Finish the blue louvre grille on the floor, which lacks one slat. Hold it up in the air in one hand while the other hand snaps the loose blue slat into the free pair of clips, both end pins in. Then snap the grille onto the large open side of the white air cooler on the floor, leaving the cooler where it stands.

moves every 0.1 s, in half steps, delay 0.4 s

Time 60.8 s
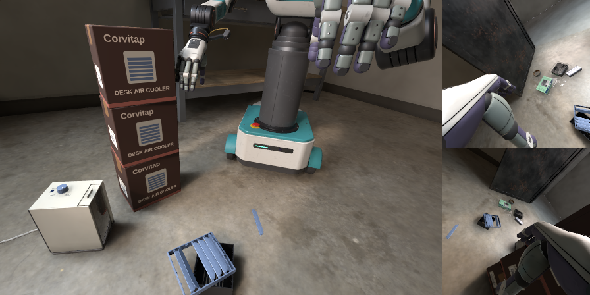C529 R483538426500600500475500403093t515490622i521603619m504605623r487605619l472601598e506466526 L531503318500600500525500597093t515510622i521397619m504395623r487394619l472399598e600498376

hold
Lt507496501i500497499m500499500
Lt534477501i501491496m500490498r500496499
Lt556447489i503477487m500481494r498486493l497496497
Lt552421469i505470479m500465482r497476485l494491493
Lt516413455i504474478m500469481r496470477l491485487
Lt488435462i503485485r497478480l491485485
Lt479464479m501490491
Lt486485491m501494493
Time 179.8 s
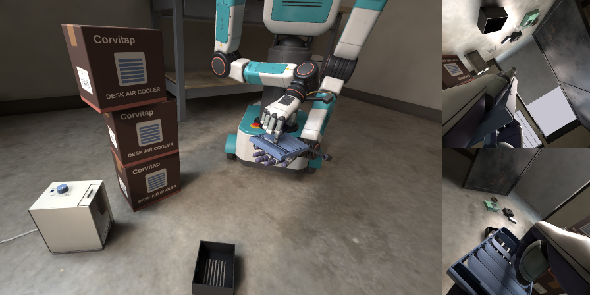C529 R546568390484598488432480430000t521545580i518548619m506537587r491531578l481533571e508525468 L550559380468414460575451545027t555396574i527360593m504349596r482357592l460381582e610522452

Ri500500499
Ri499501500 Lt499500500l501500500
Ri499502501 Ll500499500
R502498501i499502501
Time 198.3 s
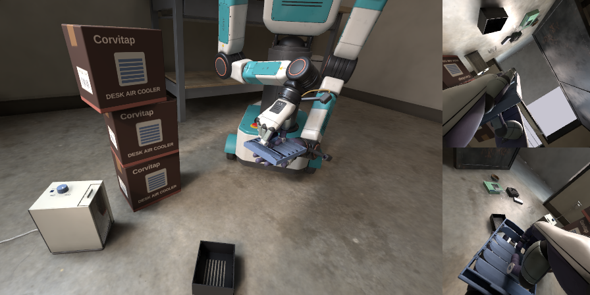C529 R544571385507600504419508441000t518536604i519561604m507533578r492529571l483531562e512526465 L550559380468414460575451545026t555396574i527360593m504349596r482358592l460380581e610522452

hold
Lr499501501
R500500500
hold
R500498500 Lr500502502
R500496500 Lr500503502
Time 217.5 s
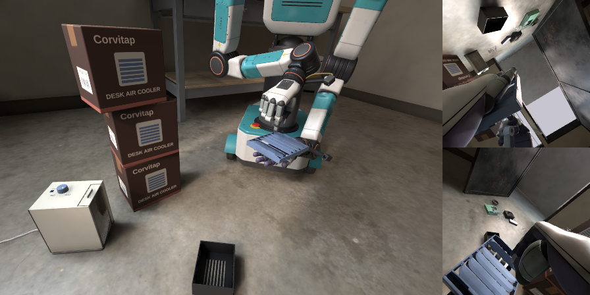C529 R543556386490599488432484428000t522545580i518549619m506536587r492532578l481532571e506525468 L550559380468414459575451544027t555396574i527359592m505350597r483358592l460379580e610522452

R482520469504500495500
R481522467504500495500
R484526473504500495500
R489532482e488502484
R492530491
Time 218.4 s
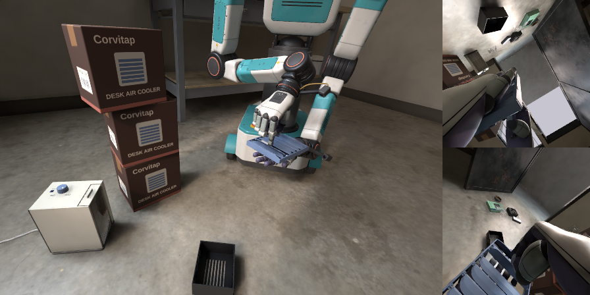C529 R538565378494599492431490428000t522545580i518549619m506536587r492532578l481532571e503526462 L550559380468414459575451544027t555396574i527359592m505350597r483358592l460379580e610522452

R493500496
R493498496i499501500
R491498495 Lr500500499
R490500494
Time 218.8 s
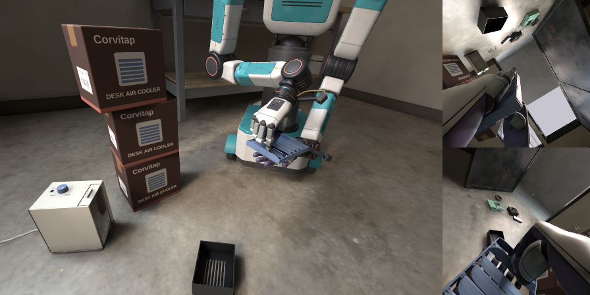C529 R537568377494599492431490428000t522545580i518549619m506536587r492532578l481532571e503526462 L550559380468414459575451544027t555396574i527359592m505350597r483358592l460379580e610522452

R490500494
R490500496 Lr500501501
R491502495 Lr500500501
R490502494
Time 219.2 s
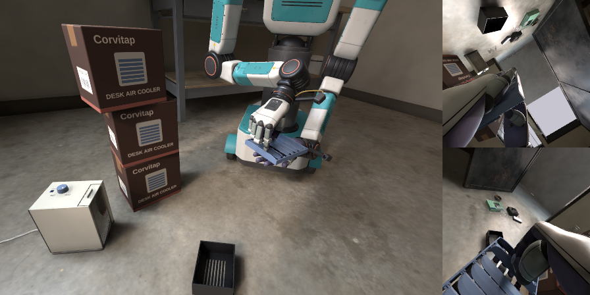C529 R536567376494599492432490428000t522545580i518550619m506536587r492532578l481532571e502526461 L550559380468414459575451545027t555396574i527359592m505350597r483359593l460379580e610522452

R490502494
R493502496
R495502496
R497500497
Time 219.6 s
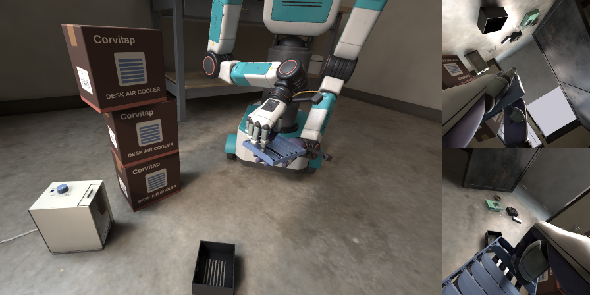C529 R533568375494599492432490428000t522545580i518550619m506536587r492532578l481532571e500526461 L550559380468414459575451545027t555396574i527359592m505350597r483359592l460379580e610522452

hold
hold
R497500500
R496500499
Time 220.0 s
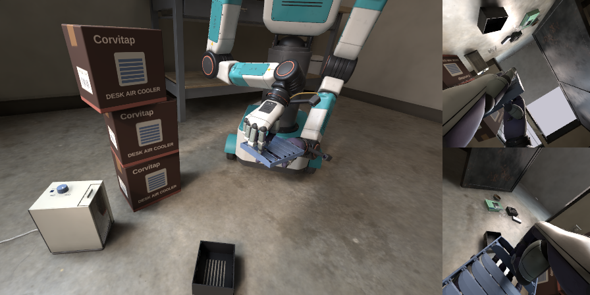C529 R532569373494599492431490428000t522545580i518550619m506536587r492532578l481532571e499526460 L550559380468414459575451544027t555396574i527359592m505350597r483359593l460379580e610522452

R494502498
R493502496
R491502495
R491502495
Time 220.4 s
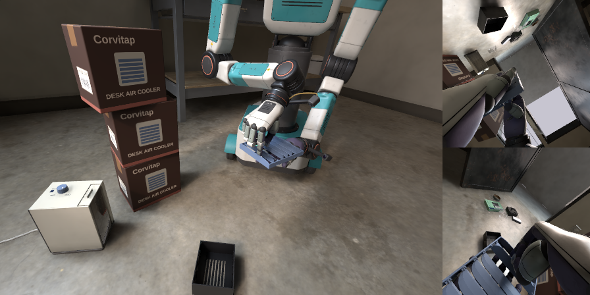C529 R531569373494599492431490428000t522545580i518550619m506536587r492532578l481532571e499526460 L550559380468414459575451544027t555396574i527359592m505350597r483359593l460379580e610522452

R493502496
R494500498
Ri500499500 Lr500500499
Lr499500500
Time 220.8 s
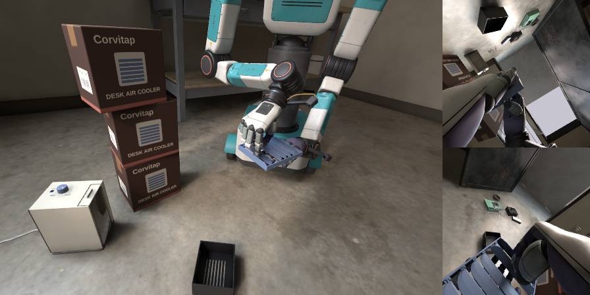C529 R529569372494599492431490428000t522545580i518550619m506536587r492532578l481532571e498526460 L550559380468414459575451544027t555396574i527359592m505350597r483358593l460379580e610522452

hold
hold
R500502500
R500504500 Lr501500500
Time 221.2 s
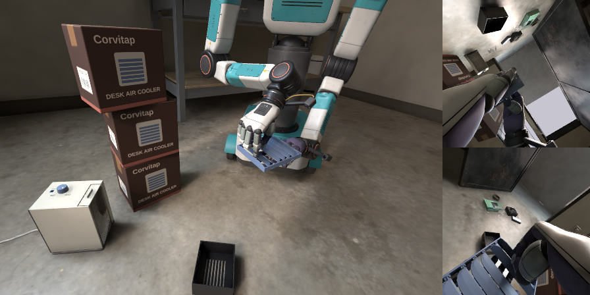C529 R528569372494599492431490428000t522545580i518550619m506536587r492532578l481532571e498526460 L550559380468414459575451544027t555396574i527359592m505350597r483358592l460379580e610522452

R497504500
R494502498
R493502496
R491500495 Lr500501501
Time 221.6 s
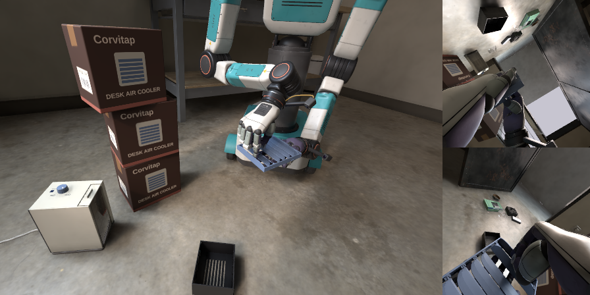C529 R528570372494599492432490428000t522545580i518550619m506536587r492532578l481532571e498526460 L550559380468414459575451544027t555396574i527359592m505350597r482358592l460379580e610522452

R491500495
R490500494
R488500495i500501500
R490500496e488498492
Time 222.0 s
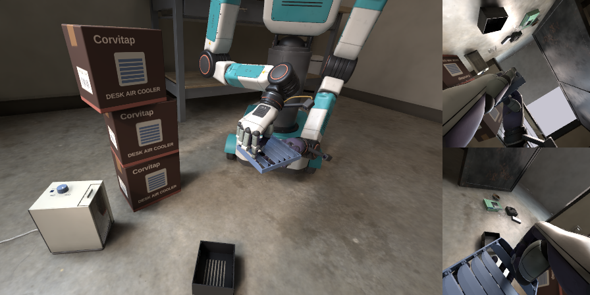C529 R527571371494599492432490428000t522545580i518549619m506536587r492532578l481532571e497526460 L550559380468414459575451544027t555396574i527359592m505350597r483358592l460379580e610522452

R493500496
R494500495
hold
R498498499
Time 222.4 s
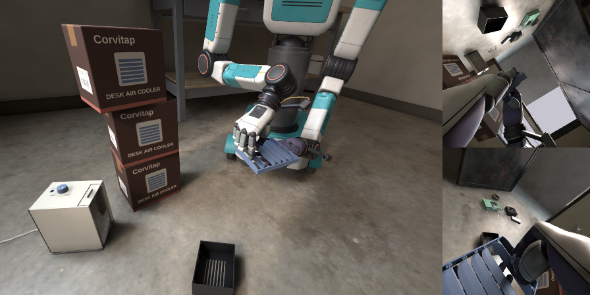C529 R525571370494599492431490428000t522545580i518550619m506536587r492532578l481532571e495525459 L550559380468414459575451544027t555396574i527359592m505350597r483359593l460379580e610522452

hold
hold
R499494502 Lr499500500
R499488502
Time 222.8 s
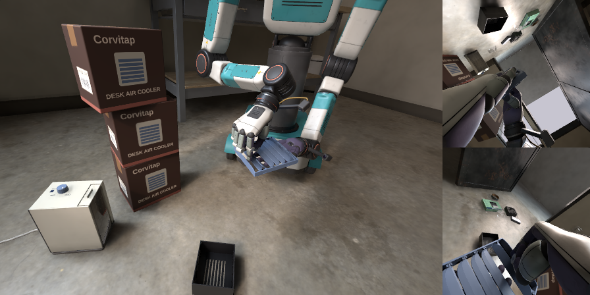C529 R524571369494599492431490428000t522545580i518550619m506536587r492532578l481532571e494525458 L550559380468414459575451544027t555396574i527359592m505350597r483359593l460379580e610522452

R500482500
R500476500
R500466500
R500458500
R501454498
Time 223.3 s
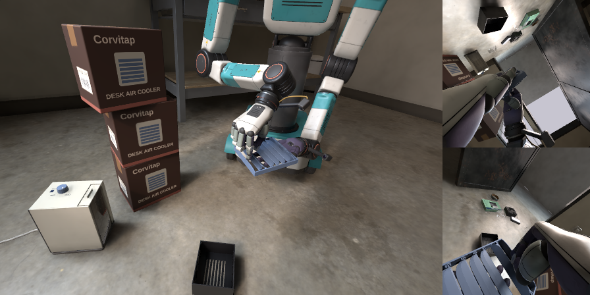C529 R524569369494599492431490428000t522545580i518550619m506536587r492532578l481532571e494525458 L550559380468414459575451544027t555396574i527359592m505350597r482358592l460379580e610522452

R500456500e499502489
R500466500
R500476500
hold
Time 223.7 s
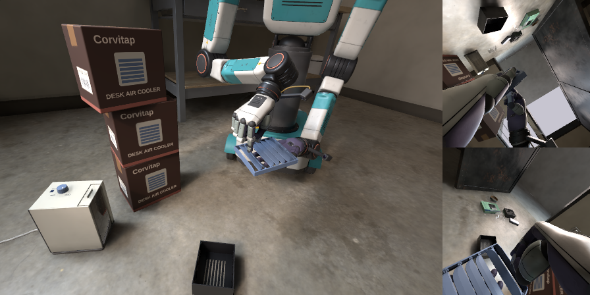C529 R524563369494599492432490428000t522545580i518550619m506536587r492532578l481532571e495525458 L550559380468414459575451544027t555396574i527359592m505350597r482358592l460379580e610522452

R500496500
hold
hold
Rt499500502i500502501m500500501
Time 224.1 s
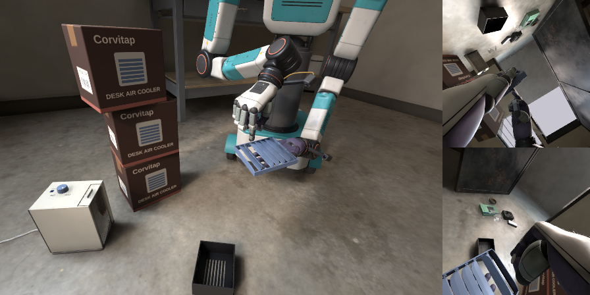C529 R524555369494599492432490428000t522545580i518550619m506536587r492532578l481532571e495526457 L550559380468414459575451544027t555396574i527359592m505350597r482358592l460379580e610522452

Rt498497516i499512503m500504507r499501505l500500501
Rt496479535i500531504m498524528r498509524l498504514
Rt495458538i501541501m498544534r496539542l494523531
Rt495448526i503537498m498556527r496566535l491552531
Ri504522497m500542511r497563517l493559516
Rt499482501i503513497m500523502r500539500l497547499
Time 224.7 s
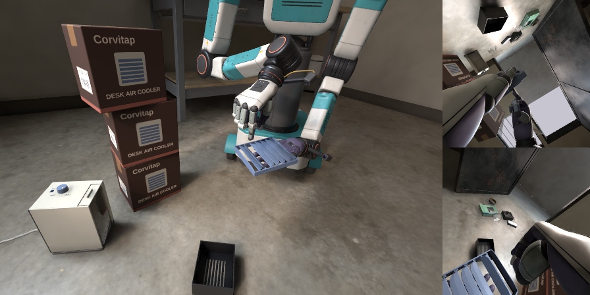C529 R524554369494599492432490428000t521544589i517557621m506538591r491532581l481532571e495526456 L550559380468414459575451544027t555396574i527359592m505350597r482358592l460379580e610522452

Rt500494499m500514499l500521494
Rr501505498l500510495
R488504492506502502500
R467510477514506502500r500501500l500502499
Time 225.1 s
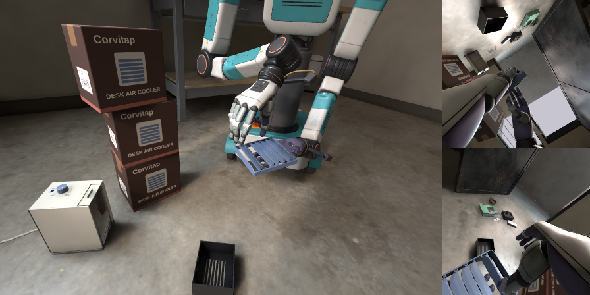C529 R524555369494599492432490428088t515493623i520598621m504595624r487597622l472586605e495526456 L550559380468414459575451544027t555396574i527359592m505350597r482358592l460379580e610522452

R448518462521510503500
R436522455526512504500
R429524451527514505500l500501500e494500428
R427524450527514505500e489496424
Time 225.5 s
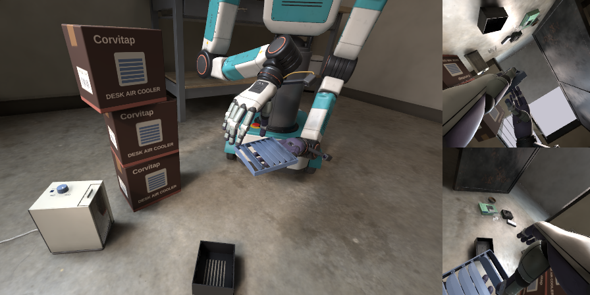C529 R522555368493600495431491428093t515490622i521603619m504605623r488605619l471601599e495526456 L550559380468414459575451544027t555396574i527359592m505350597r482358592l460379580e610522452

R426526454527514505500 L504492498500504500500
R426530460530514505500 L510480495500512503500
R427536468529512504500 L515470492500518503500
R425542479527512505500 L516468490500520503500
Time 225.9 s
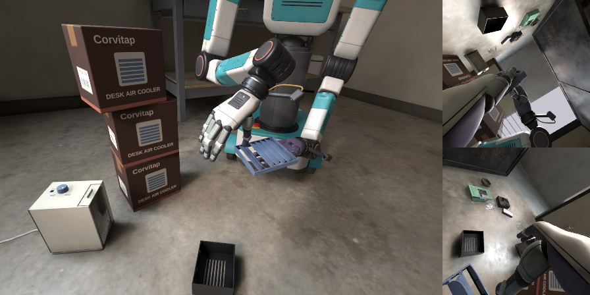C529 R505561357490598518423504436093t515490622i521603619m504605623r487605619l471601599e494527439 L550559380468414459575451544027t555396574i527359592m505350597r482358592l460379580e610522452

R426548494524512505500 L515468492499520504500
R429552505523512504500 L515468492499520504500
R433554519522510506500 L516468490499520504500
R438556528519508506500 L514468491499520504500
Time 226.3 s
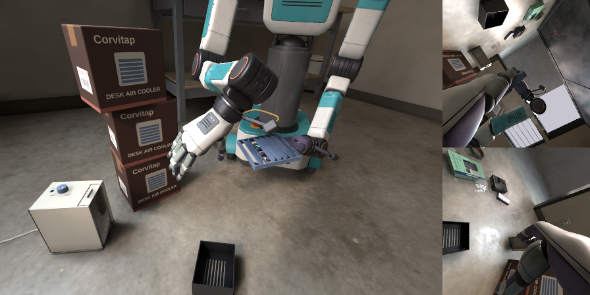C529 R489569351490591541417515446093t515490622i521603619m504605623r487605619l471602598e492524425 L553553379465414463580452535027t555396574i527359592m505350597r482358592l460379580e618521452

R443558535516508503500 L512468492500520503500
R446558538516508503500 L514468491500520503500e527498487
R447556542516508503500 L514470491499520504500e514500491
R447556542516508503500 L512470489499520504500e508500491
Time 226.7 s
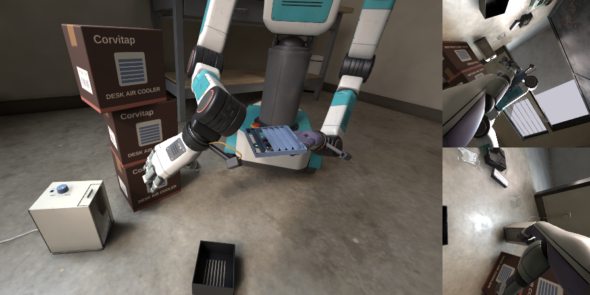C529 R476580354491583555413520455093t515490622i521603619m504605623r487605619l471602598e490522420 L556547377463413468586455524027t555396574i527359592m505350597r482358592l460379580e625521450

R447558539516508503500 L511468491499520504500e512500489
R447558539516506503500 L511468491499518504500
R451552537513506503500 L511468491499518504500
R457544531511506502500 L511466491499520504500
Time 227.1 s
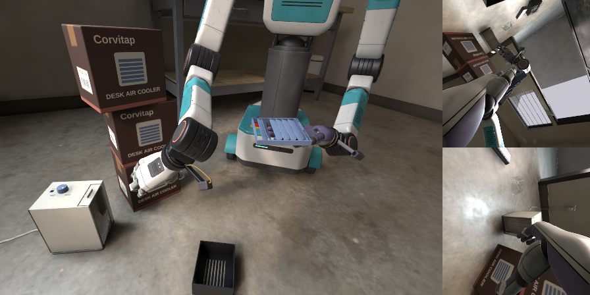C529 R462594364493574567409524465093t515490622i521603619m504605623r487605619l471602598e488521418 L559540375460412475590457509027t555396574i527359592m505350597r482358592l460379580e631520447

R465538525510504501500 L509468492500520503500
R474528520507504501500 L509468492500520503500
R485516514503502503500 L509470492499520504500
R493506505502500501500 L508468491499520504500
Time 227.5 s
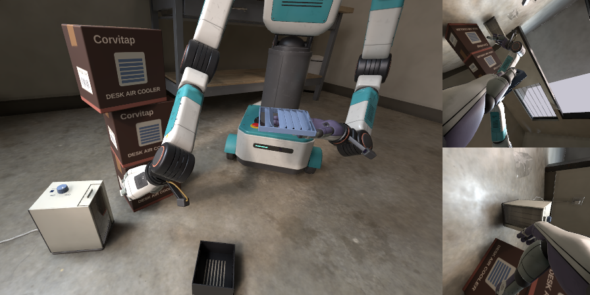C529 R452604371495566575407525472093t515490622i521603619m504605623r487605619l471602598e487519412 L561533373460411480591459497027t555396574i527359592m505350597r482358592l460379580e635520444

L508468491499520504500
L508468494499520504500
L508468494500520503500
L507468492500518503500
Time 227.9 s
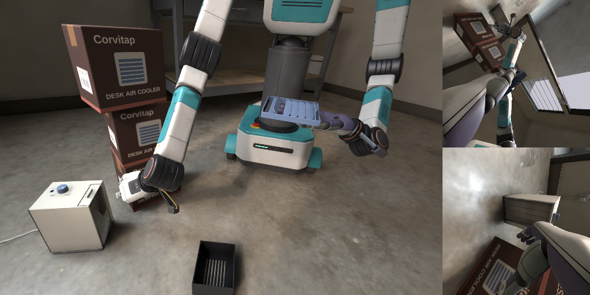C529 R448610376497562578407526475093t515490622i521603619m504605623r487605619l471602598e489513400 L563526372459409487591462481027t555396574i527359592m505350597r482358592l460379580e642519436

L507468492499518504500
L507468492499520504500
L507468492499520504500
L505468494499520504500
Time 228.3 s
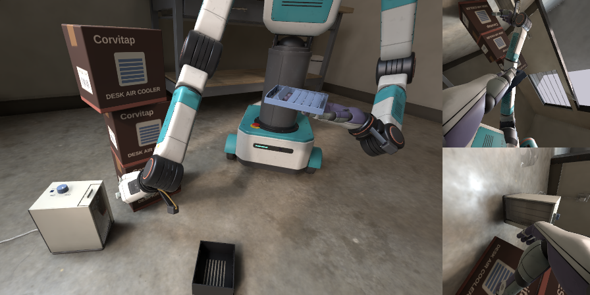C529 R448610375497563578407526475093t515490622i521603619m504605623r487605619l471602598e489513400 L565519370460408494588464468027t555396574i527359592m505350597r482358592l460379580e646518429

L504470495500518503500
L504474495500516503500
L503482497499510502500
hold
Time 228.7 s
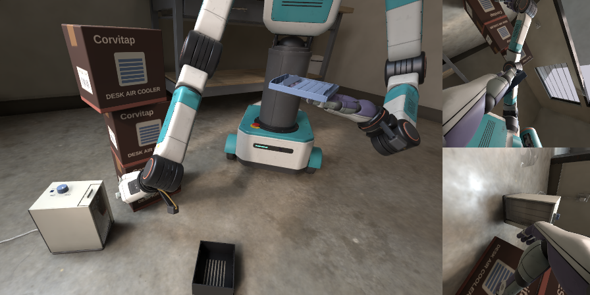C529 R448610375497563578407526475093t515490622i521603619m504605623r487605619l471602598e489513400 L566513369462407499584466456027t555396574i527359592m505350597r482358592l460379580e648518424

hold
hold
R491508513
R480516525e495494496
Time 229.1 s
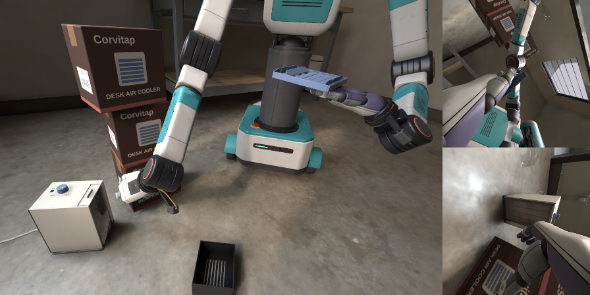C529 R448610375497563578407526475093t515490622i521603619m504605623r487605619l471602598e489513400 L567508368464407503579467449027t555396574i527359592m505350597r482358592l460379580e649517418

R475518531e494492495
R475516531499500502500e493496499
R479510530e485512529
R485502524e481522549
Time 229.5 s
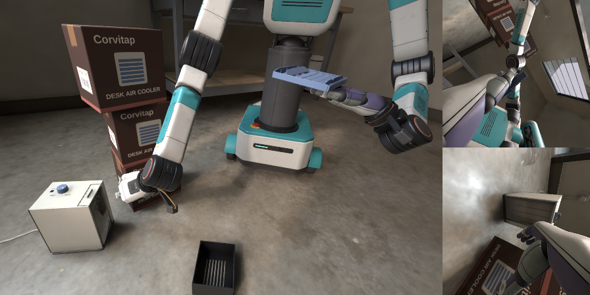C529 R446611377497562578407526475093t515490622i521603619m504605623r487605619l471602598e489513400 L567508368464407503579467449027t555396574i527359592m505350597r482358592l460379580e649517419

R491500516
hold
hold
hold
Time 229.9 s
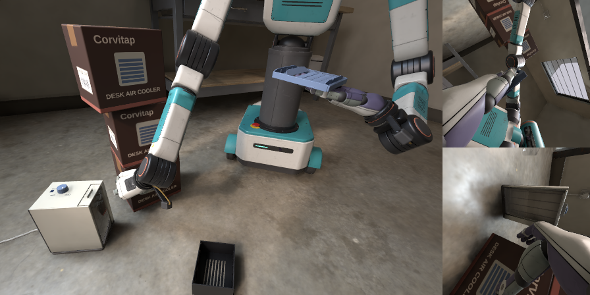C529 R441614384496563578407525475093t515490622i521603619m504605623r487605619l471602598e486513402 L567508368464407503579467449027t555396574i527359592m505350597r482358592l460379580e649517419

R503500500
R506500502
R509500505
R508500507
R506500508
R505498507
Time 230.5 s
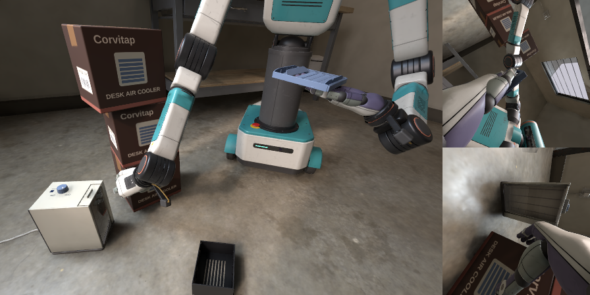C529 R441614385496563578407525475093t515490622i521603619m504605623r487605619l471602598e485515406 L567508368464407503579467449027t555396574i527359592m505350597r482358592l460379580e649517419

R505498507
R506500508
R506500508
R506500511
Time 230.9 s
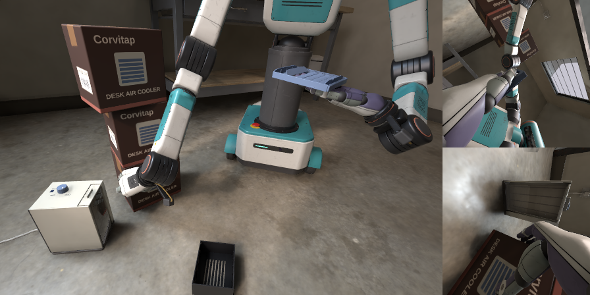C529 R442614386496563578407525475093t515490622i521603619m504605623r487605619l471602598e485517410 L567508368464407503579467449027t555396574i527359592m505350597r482358592l460379580e649517419

R507500514m500497500
R508502515
R508502515m500495501r500497501
R508502518500504500500r500496501
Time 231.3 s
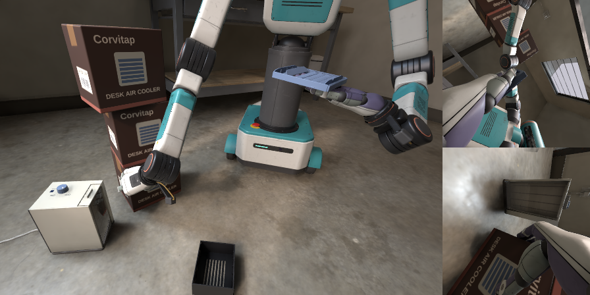C529 R443614387496563577407525475093t515490622i521604619m504607623r487607619l472602598e484518413 L567508368464407503579467449027t555396574i527359592m505350597r482358592l460379580e649517419

R508502518i499498501m500494502r500495502
Rr499495502l499498501
Rm499493502r499495502
Ri499497501r499494502l499498501
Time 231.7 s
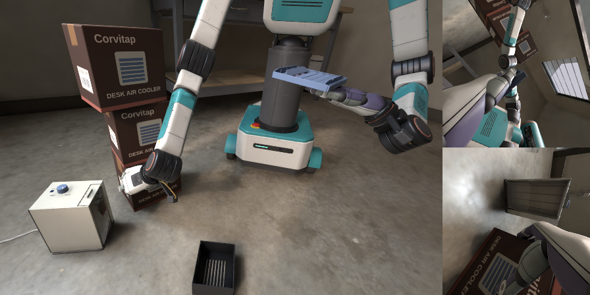C529 R444614388495563577407526474093t515490622i522605619m504608622r488608618l472603598e484519416 L567508368464407503579467449027t555396574i527359592m505350597r482358592l460379580e649517419

Rm499492501l499498501
R504502514m499491501
R507504517503504500500r499493502
R508504521504504501500m498491502
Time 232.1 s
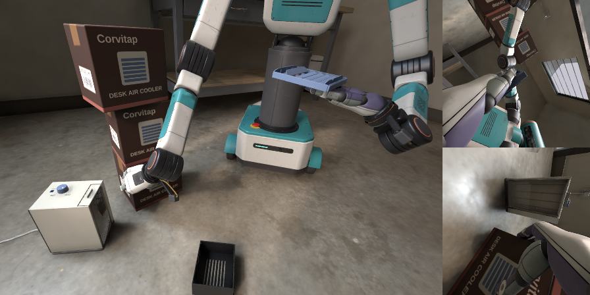C529 R445614389495564577407525473093t515490622i521605619m505608622r488608619l472601599e484520418 L567508368464407503579467449027t555396574i527359592m505350597r482358592l460379580e649517419

R510504522506504502500r498493503l500501500
R510504522m498491502r498493503
R508504521504506501500i500497501m498491502l501500500
R510504522504506501500l501500500
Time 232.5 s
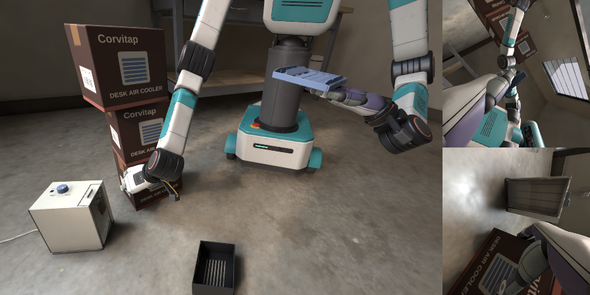C529 R445614389495563577407525473093t515490622i521604619m505607622r488607619l471600599e484520418 L567508368464407503579467449027t555396574i527359592m505350597r482358592l460379580e649517419

R510504522506504502500m498491502r499492502l500501499
R510504522
R508502521504506501500i500499500r499494502
R510502522505506504500m499491501r499494502
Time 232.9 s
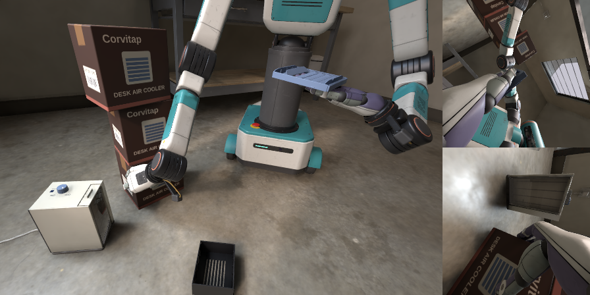C529 R446614391494561579407524474093t515490622i521603619m504606623r487606619l472600599e485520419 L567508368464407503579467449027t555396574i527359592m505350597r482358592l460379580e649517419

R511504521
R510504519504504501500i500498501
R508502518506504502500i500498501
R508502518i500498501
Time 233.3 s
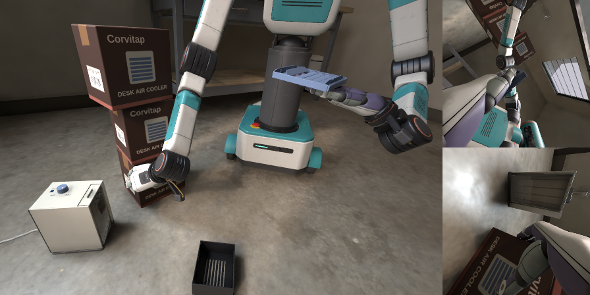C529 R447614393493560580406523474093t515490622i521602619m504605623r487606619l472602598e485521419 L567508368464407503579467449027t555396574i527359592m505350597r482358592l460379580e649517419

R507502517i499500500m498491502
Ri500501500
hold
hold
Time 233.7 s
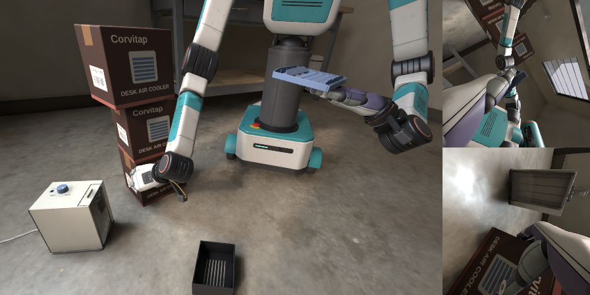C529 R449615395492558581406522474093t515490622i521602620m504605623r488606619l472602598e487521419 L567508368464407503579467449027t555396574i527359592m505350597r482358592l460379580e649517419

Rt500499500i500503499m500500499r500499500
Rt500492499i500510496m500504498r500502499
Rt498483494i500517491m500510494r500510495l499505497
Rt501478488i500523483m500519486r500514491l498512491
Rt503481485m500521483r499522484l497518483
Rt501488489r500516486l497516483
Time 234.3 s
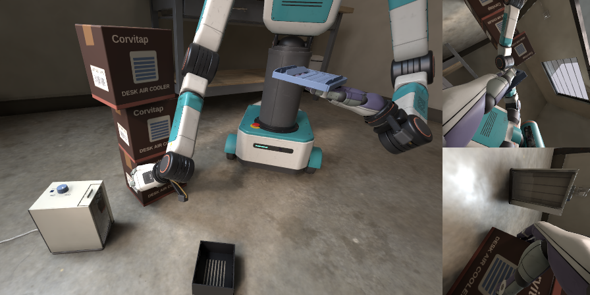C529 R449615395492558581406522474093t515490622i521603619m504606623r488606619l472602598e487521419 L567508368464407503579467449027t555396574i527359592m505350597r482358592l460379580e649517419

Rt498496494i500504494
Rt498498497r500503496l499505494
Rm500501499r500502498
R508492488 L503498500
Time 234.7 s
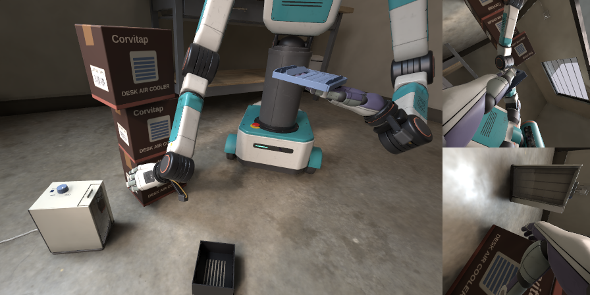C529 R449615396493557582405522476093t516468612i521626605m504625610r488622610l470613589e487521420 L567508368464407503579467449027t555396574i527359592m505350597r482358592l460379580e649517419

R522476466 L508500497500502500500
R535458445 L512500495
R541442438 L515500495
R538444435493496499500t500503501i500497503m500496503r500495504l501497504 L515500495
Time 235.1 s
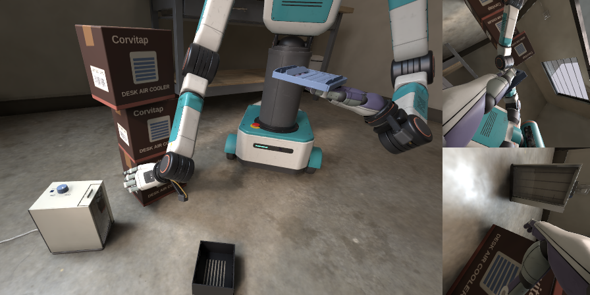C529 R449615396493557582405522477093t515463605i521630599m504632603r488632600l468624577e487521419 L567508368464407503579467449027t555396574i527359592m505350597r482358592l460379580e649517419

R531466434483490495500t500507504i500493507m500493507r500492507l502495507 L515500495
R521492439477486493500t500509507i500490509m500490509r500489509l503492509 L512500495500502500500
R513508445473484492500t500510508i500489509m500489509r500489509l503492509 L512500495
R509518450471484493500t500512508i500489508m500489508r500489509l502491509 L514500493
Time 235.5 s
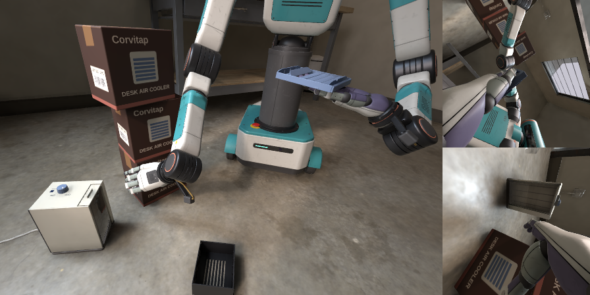C529 R456607386493558581405522477093t515463605i521630599m504632603r488633600l468624577e489521418 L569508367464407504579467448027t555396574i527359592m505350597r482358592l460379580e650516418

R507520453471484493500t500511506i500489508m500489508r500489508l501492507 L515500495
R507520453470482492500t500509504i500489507m500489507r500488507l500491507 L514500496502502501500
R508518451468482494500t500506503i500489507m500489506r500488505l500491507 L514500496
R512512452468482494500t500504501i500489505m500489504r500488503l500491506 L514500493
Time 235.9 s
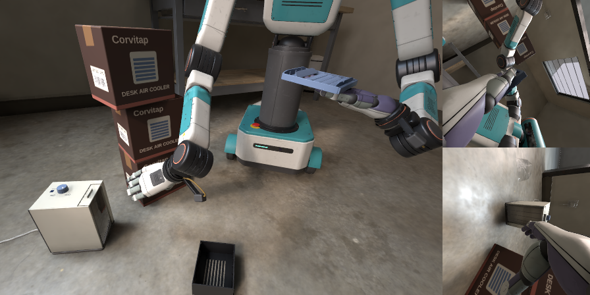C529 R461604370488573568410521462093t515473613i521619609m504620613r488620610l471615587e489522419 L572509366464407504578467447027t555396574i527359592m505350597r482358592l460379580e651515417

R518506452470482492500t500503501i500489504m500489502r500489501l500492505 L514500493
R521502452471484491500t500506503i500490503m500490501r500490500l500492504 L514500496
R525498450471484491500t500508502i500494502m500490500r500490500l500495503 L514500496499502502500
R527496451470482492500t500510501i500497501m500489500r500490500 L512500495
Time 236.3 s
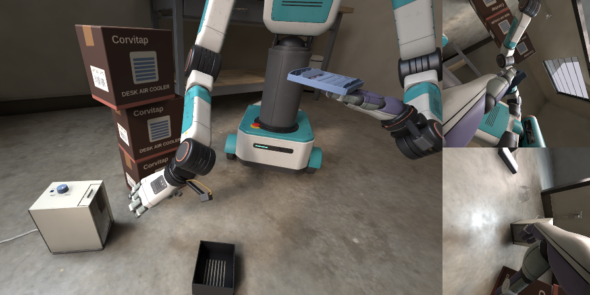C529 R463609360485585551416516448093t515484619i521607617m504608621r488607618l471606595e489522421 L575509365464407503578468446027t555396574i527359592m505350597r482358592l460379580e652515416

R527494454470482492500t500510500i500497501m500489500r500489500 L512500495
R528490456473482492500t500509500i500494501m500489500r500489500l500497501 L511500496
R531486455473482492500t500509500i500491501m500489500r500489500l500494502e491500511
R535482457471482491500t500510500i500489501m500489500r500495500l501492503e489500512
